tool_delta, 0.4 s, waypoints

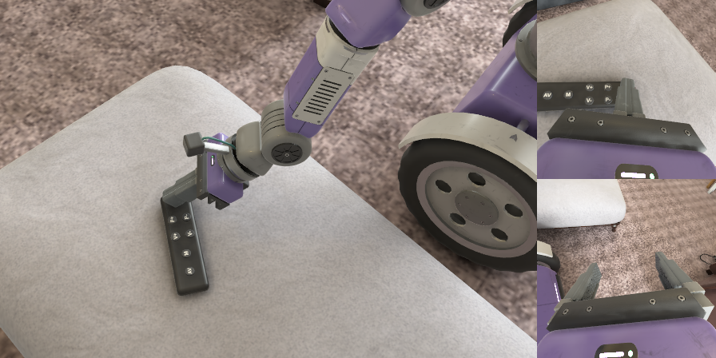R 295 736 1153, -76 59 -29, -55 -33 77, 94. L -124 894 576, -74 67 -4, -5 0 100, 0. Camera 1264, 2 83 56, 100 -2 0

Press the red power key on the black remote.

R500500500 L508500491500500500500
